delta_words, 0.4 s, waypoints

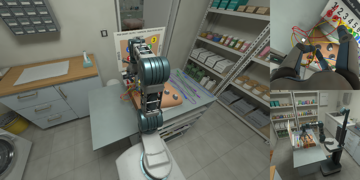R -3 480 577, 0 100 0, 98 0 19, 4, tips 0 -11 156, 97 0 155, 0 12 157, -97 0 156. Base. Camera 1569, 0 71 70, 100 0 0

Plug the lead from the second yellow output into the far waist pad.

R right 97 down 23 away 44 tipnear 2 cw 26 close 4t500519489i500500500m500471480r500500500
